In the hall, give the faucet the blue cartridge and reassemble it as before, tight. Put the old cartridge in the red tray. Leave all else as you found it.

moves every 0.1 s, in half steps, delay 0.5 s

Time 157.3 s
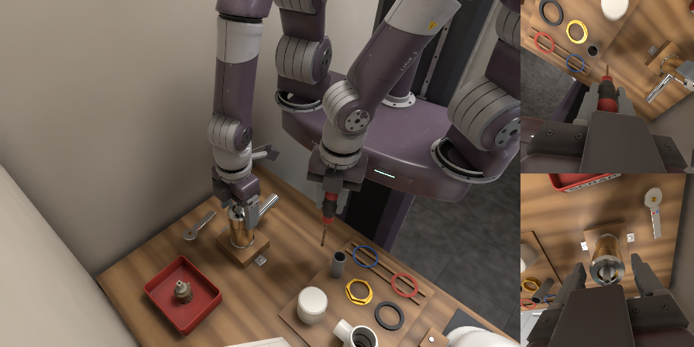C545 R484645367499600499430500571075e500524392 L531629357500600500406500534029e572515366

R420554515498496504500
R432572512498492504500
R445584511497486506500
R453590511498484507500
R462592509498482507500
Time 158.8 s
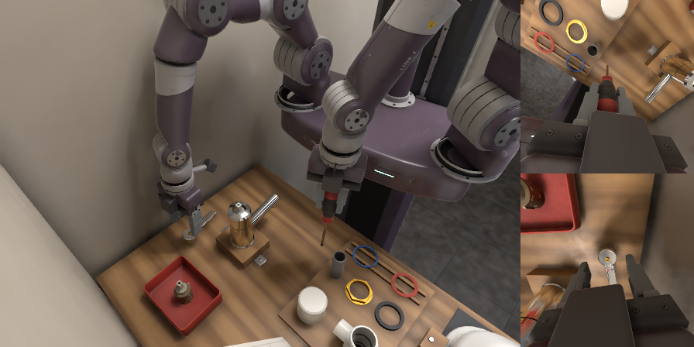C545 R451664373495600492417500556059e475542393 L531629357500600500406500534029e572515366

R501530501
R503524503
R503522500
R503512500501500501500
hold
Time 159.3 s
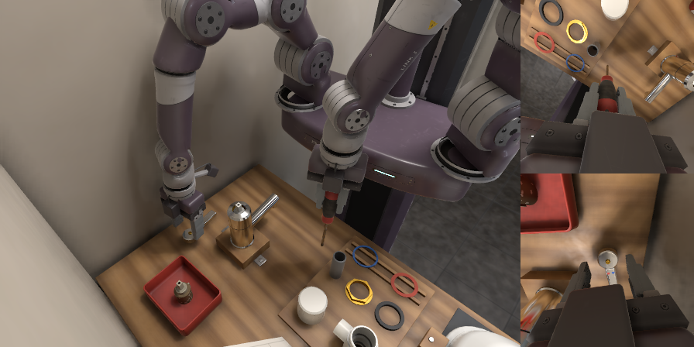C545 R451670373496600493417501556059e473547391 L531629357500600500406500534029e572515366

hold
hold
R501498501500500500460
R501498501500500500460
R503498500500500500460
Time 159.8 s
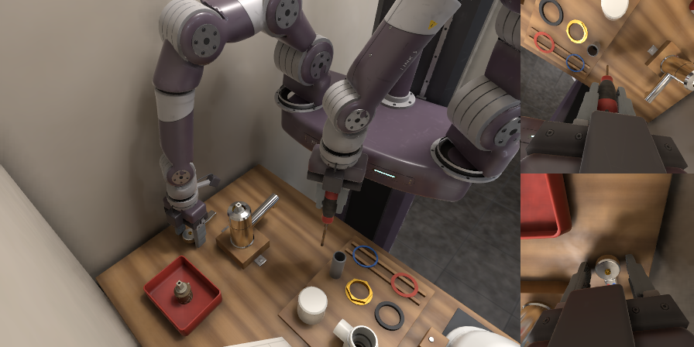C545 R451677373496600494417500556059e471553389 L531629357500600500406500534029e572515366

R503498500500500500490
R503496500500500500490
R501488501500500500490
R503470500
R508436500500510497500
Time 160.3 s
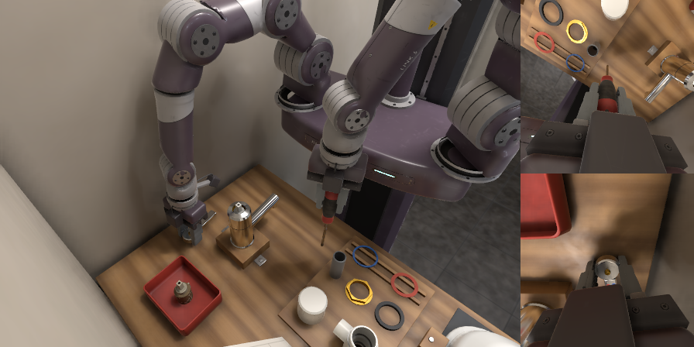C545 R451677373495600494417500556036e471553389 L531629357500600500406500534029e572515366

R516406499502522496500
R526396498504524496500
R538400497504520496500
R553406492504516496500
R563412488503512494500
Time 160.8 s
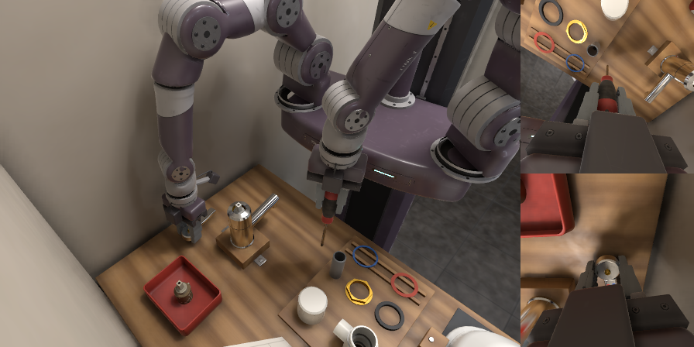C545 R451672373496600494418500557037e472550390 L531629357500600500406500534029e572515366

R574424485503508494500
R587438484
R597462483503498497500
R594482483504494496500
R561492489
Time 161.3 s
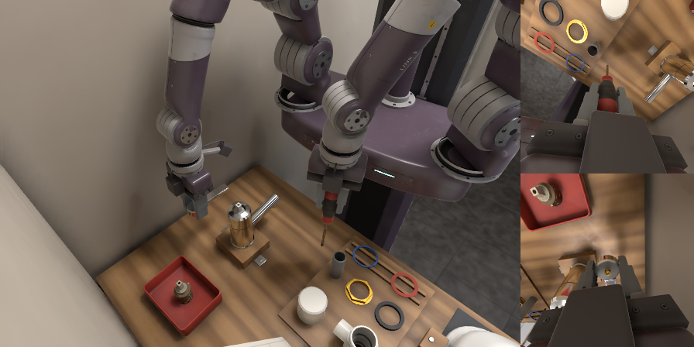C545 R461646371498600497430501571037e485529395 L531629357500600500406500534029e572515366

hold
R504500502
R501500501500500500500
hold
hold
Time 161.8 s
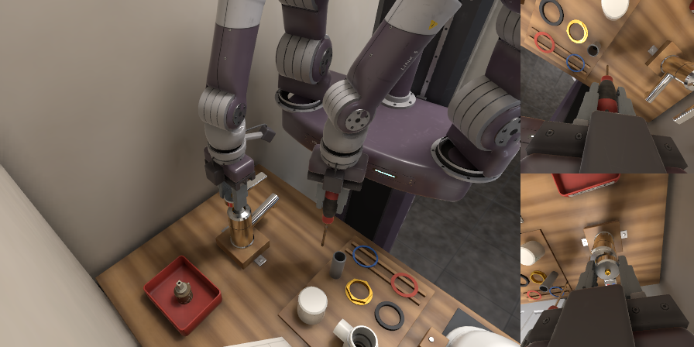C545 R483634367499600500430500572037e503518398 L532629357500600500406500534029e572515366

hold
hold
R501506501
R501514501501502501500
R501518501
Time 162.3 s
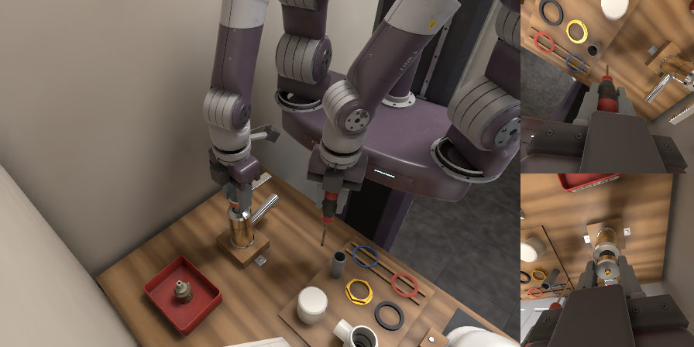C545 R485634367500600500430500571037e504518398 L531629357500600500406500534029e572515366

R500516500
R500514500
R501514501
hold
hold
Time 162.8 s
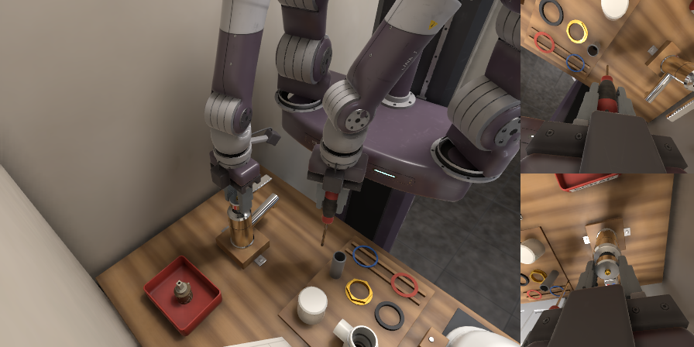C545 R485637367500600501431499572037e503519397 L532629357500600500406500534029e572515366

hold
R503492503
R503480503
R504484504
R504504504
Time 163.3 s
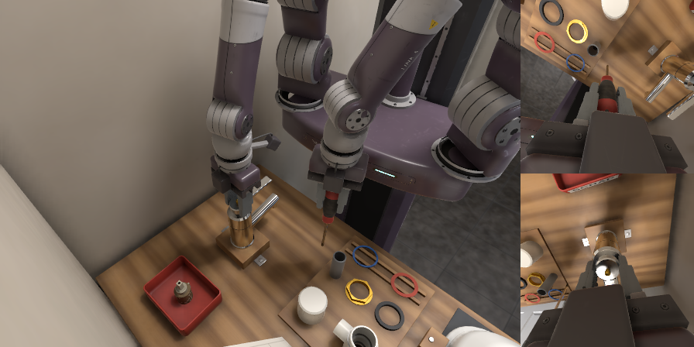C545 R484639367499600500431499572037e502521395 L532629357500600500406500534029e572515366

R503514503
R503516503
R504510504
hold
hold
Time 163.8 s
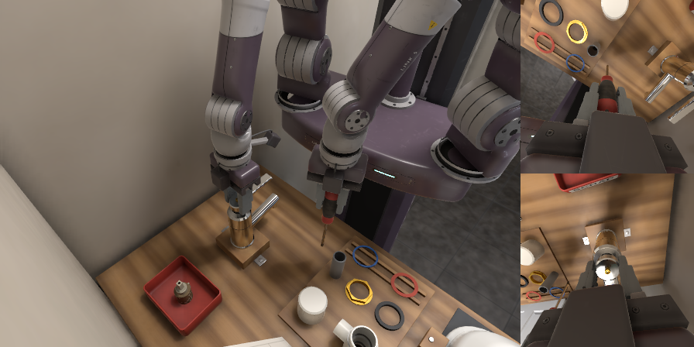C545 R484637367499600500431499572037e503519396 L532629357500600500406500534029e572515366

hold
R503502503
R503500503501500499522
R503498503
hold
hold
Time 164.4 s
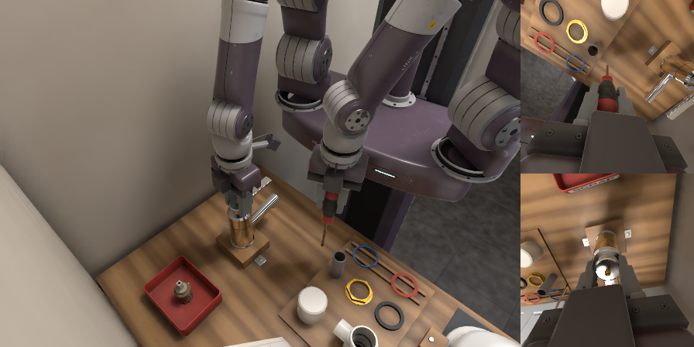C545 R484639367499600500431499572037e502521395 L532629357500600500406500534029e572515366

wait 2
R501496501e501498501 L501496501e496494498
R501486501e501488501 L501486501e497484500
R501472501e501474501 L501472501e501474499
R503460500e503464506 L503460500e507464502
R503456500e503462506 L503458500e507462502
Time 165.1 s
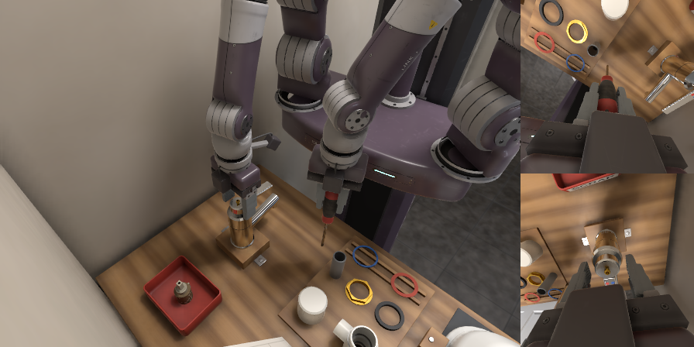C545 R485639367500600501431499572059e502521395 L532629357500600500406500534029e572515366

R501460501e501464501 L501460501e504464502
R501466501e500468500 L501464501e500466500
R501468501e499468499 L501468501e500466500
R501466501e499468499 L501468501e500468500
R501466501e500468500 L501466501e500466500
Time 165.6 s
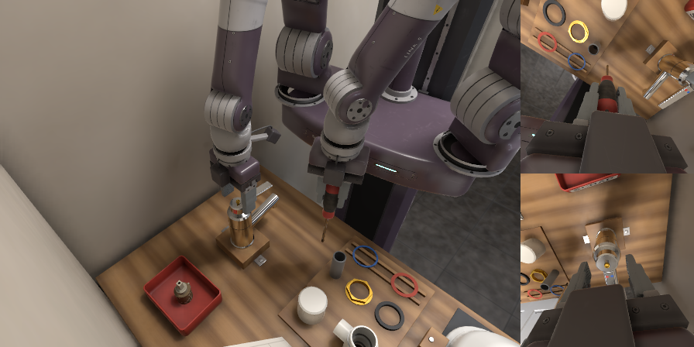C545 R485634367500600501431499572059e503515396 L531623357500600500406500534029e572510366

R501466501e500468500 L503466500e500466500
R503464500e500466500 L503464500e501466499
R503466500e499468499 L501464501e500466500
R501466501e499468499 L501466501e500466500
R501466501e499468499 L501466501e500466500
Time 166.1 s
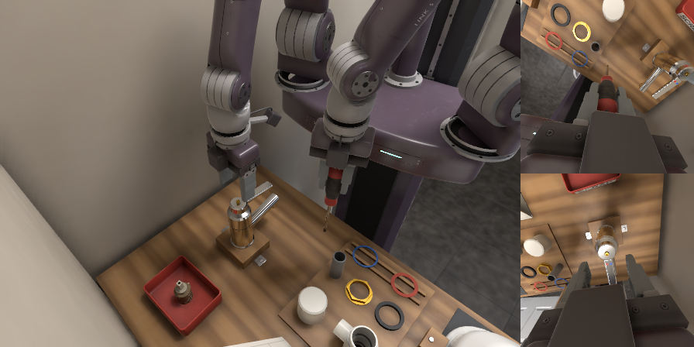C545 R485624367500600501431499572059e503506396 L531613357500600500406500534029e572500366

R501466501e499468499 L501466501e500466500
R501466501e499468499 L501466501e500468500
R501470501e499470499 L501470501e497468500
R501480501e495478491 L503480500e490472498
hold
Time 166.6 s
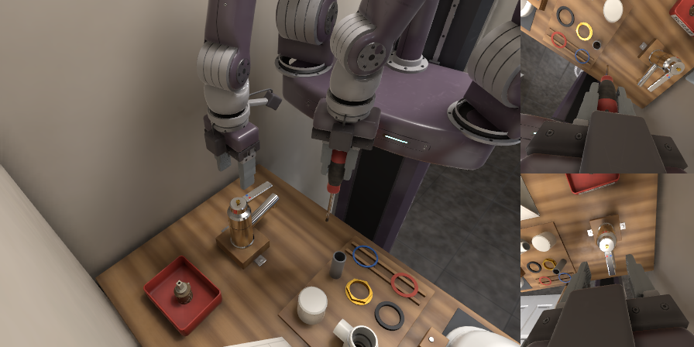C545 R485614367500600501431499572059e503496396 L532604357500600500406500534029e572491366

hold
hold
L501496501
hold
R486498497500512500500 L486496505500492500500
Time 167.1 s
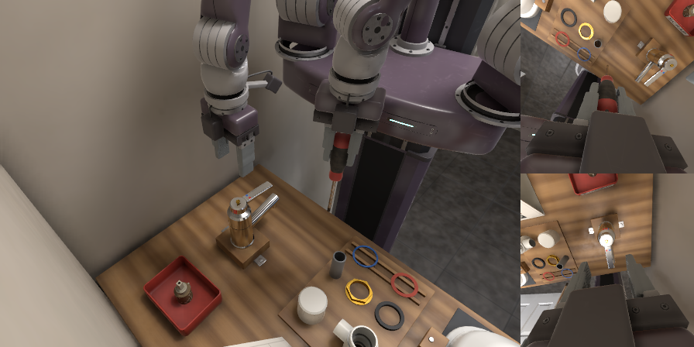C545 R485607367500600501431499572059e502488395 L532596357500600500406500534029e571482366

R444498487500540500500 L443494513500470500500
R407498478500564500500 L408490519501452501500
R393498474500572500500 L393486521501444501500
R393496474499570501500 L392482522500442503500
R397496476499568501500 L396482521500440503500
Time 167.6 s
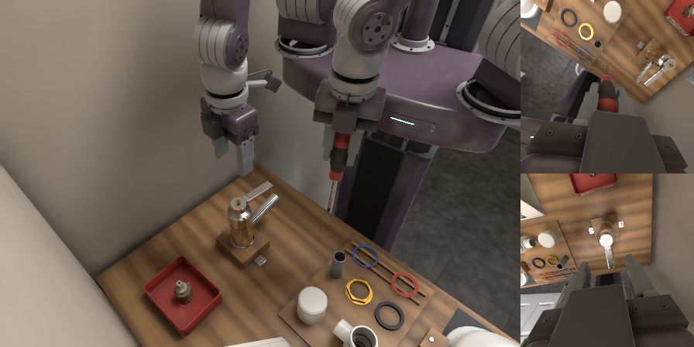C545 R485607367500600501431499572059e502488395 L532596357500600500406500534029e571482366

R399496477499566501500 L399482521500438503500
R400496476500564503500 L400484523500438503500
R414496479500554503500 L415490517501446504500
R455496490499528501500 L454496510501472504500
R492496497 L491496503501492501500
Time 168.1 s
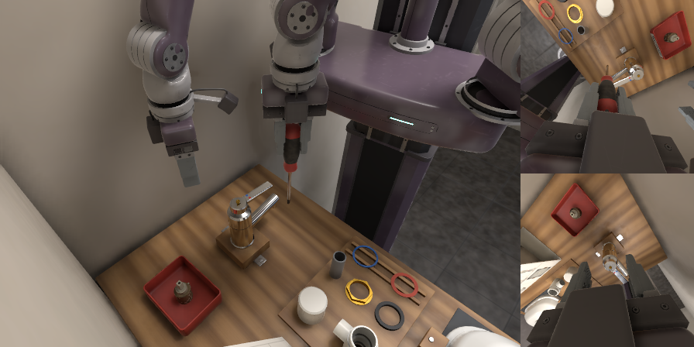C545 R461606361501600501478499598059e490493392 L508594362501600500400501491029e557487367

hold
R507496499500500503500
R503498500
hold
hold
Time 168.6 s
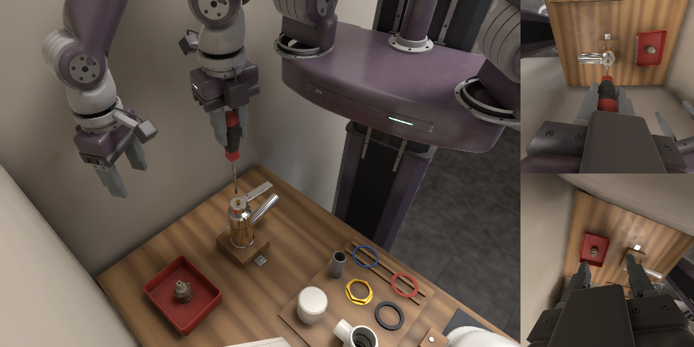C545 R438606356501600500528499596059e477502389 L484591366500600500416500446029e544496369

L504512496500456500500
L510522493500418500500
L509520495499442501500
L504514499499482501500
L504512502
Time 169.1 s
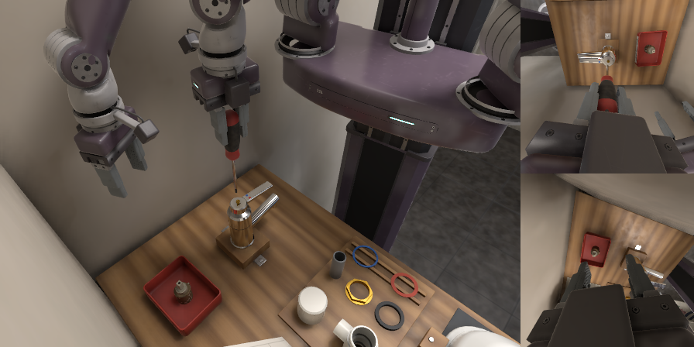C545 R438606356500600500528500596059e478502389 L485591366500600500416500446029e544496369

L501510501
L503512500501500501500
hold
hold
hold
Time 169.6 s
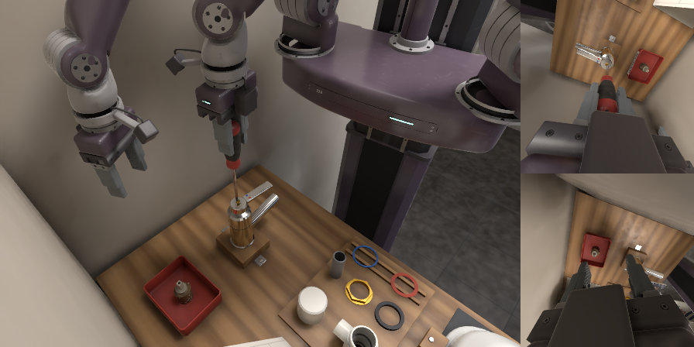C545 R438606356500600500528500596059e478502389 L486595365500600500444500417029e542497368

L500512500500548500500
L499510499500594500500
L499510499500608500500
L499510499500608500500
L499510501499610501500
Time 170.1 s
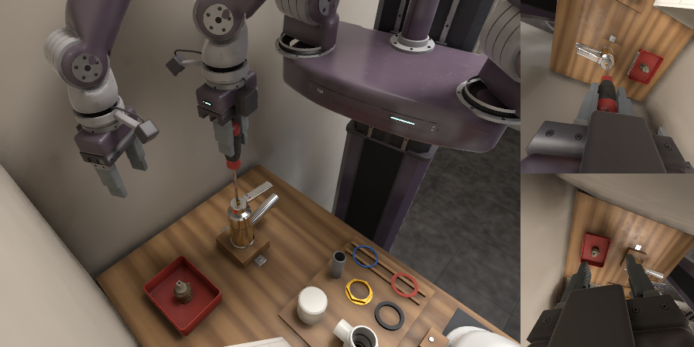C545 R438606356500600500528500596059e477502389 L486595365500600500444500417029e542497368

L499510501500610503500
L497510503501610501500
L497510503500610500500
L498510504500610500500
L500510506500608500500
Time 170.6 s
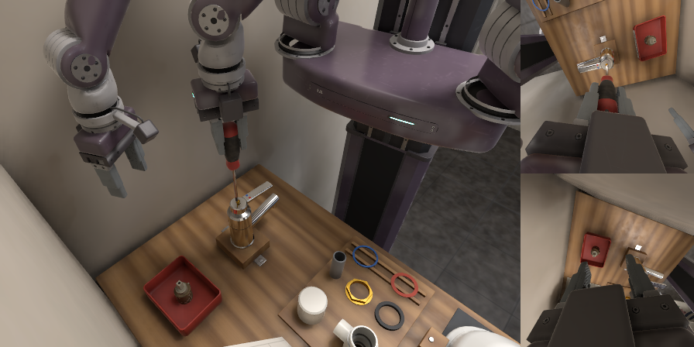C545 R438606356500600500528500596059e477502389 L485595365501600500402501478029e541498368

L501510507500608500500
L503510506500610500500
L503510506500612500500
L505510506500610500500
L505512506499610501500
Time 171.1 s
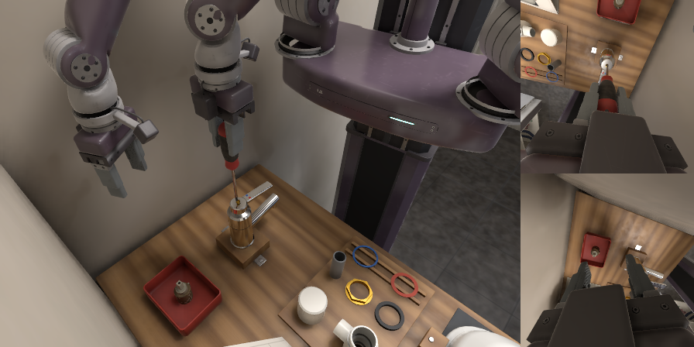C545 R438606356500600500528500596059e477502389 L483595365500600500432500573029e541499368

L507512504499610501500
L507512502499610501500
L507512502499610501500
L507512502499608501500
L507512499499610501500
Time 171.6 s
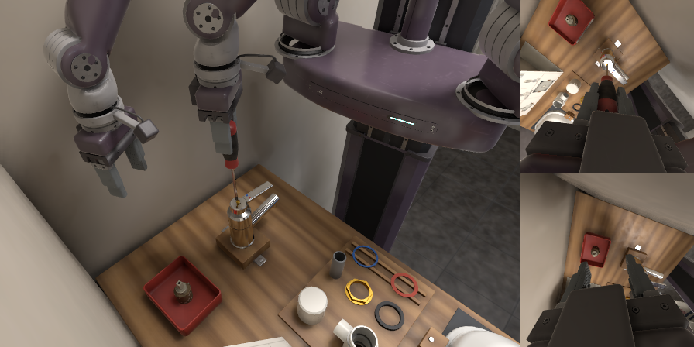C545 R438606356500600500528500596059e477502389 L483595367500600500529500596029e540499369

L507512499499610501500
L509512497497610503500
L507512496497610503500
L506512495499610501500
L504512493499610501500
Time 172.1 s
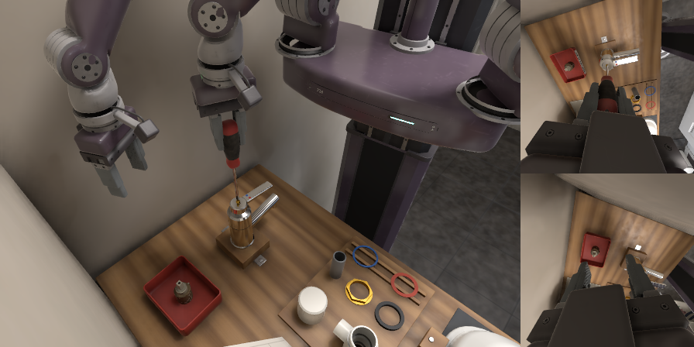C545 R438606356500600500528500596059e477502389 L484596368500600500597500524029e541499369

L503512494500602503500
L502512496498564504500
hold
hold
hold
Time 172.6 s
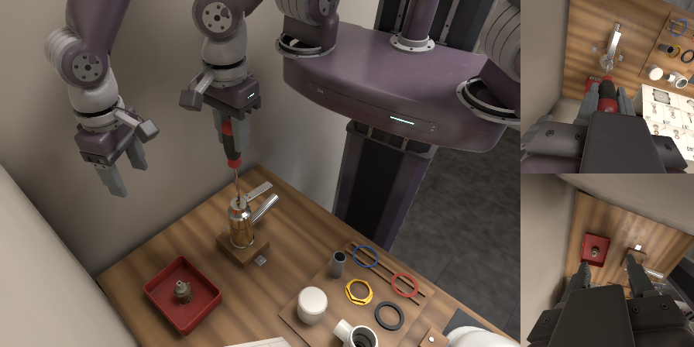C545 R438606356500600500528500596059e477502389 L486596367501600500570500429029e542498369

L500498500500502503500
L500486500500494503500
L501484501500452503500
L503490506500408500500
L501496507500388500500
